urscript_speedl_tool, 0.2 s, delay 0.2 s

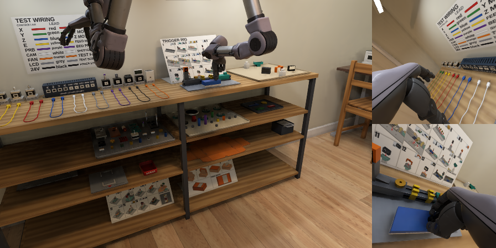R 160 331 1449, 0 100 0, 11 0 99, 15, tips 15 32 124, 22 62 125, 5 61 125, -11 40 66, -27 38 59. L -495 96 1180, -25 97 -4, 97 25 -6, 96, tips 15 12 123, 26 -105 124, 5 -106 125, -16 -106 122, -40 -102 103. Base. Camera 1236, -2 39 92, 100 5 0

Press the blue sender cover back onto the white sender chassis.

speedl(in_tool([0.002, 0.003, 0.001, -0.01, 0.01, 0.72]), a=5) # right
rq_move(255) # right
set_thumb([0.001, 0.025, -0.006]) # right
set_index([0.000, 0.000, 0.000]) # right
set_middle([0.000, -0.018, -0.008]) # right
set_ring([0.000, 0.000, -0.005]) # right
set_little([0.000, 0.000, 0.000]) # right
speedl(in_tool([0.000, 0.000, 0.000, 0.00, 0.00, 0.00]), a=5) # left
rq_move(0) # left
set_thumb([0.000, 0.000, 0.000]) # left
set_index([0.000, 0.000, 0.000]) # left
set_middle([0.000, 0.000, 0.000]) # left
set_ring([0.000, 0.000, 0.000]) # left
set_little([0.000, 0.000, 0.000]) # left
set_base([0.000, 0.000, 0.00])
